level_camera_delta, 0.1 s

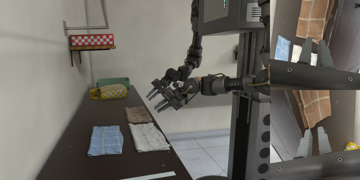R 78 296 1171, -75 66 -10, -65 -75 -8, 14. L 108 297 935, -74 61 28, 65 75 8, 14. Base. Camera 1162, -1 20 98, 100 4 0

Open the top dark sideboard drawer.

R503500498498502501540 L499496495497500499524 B500500500
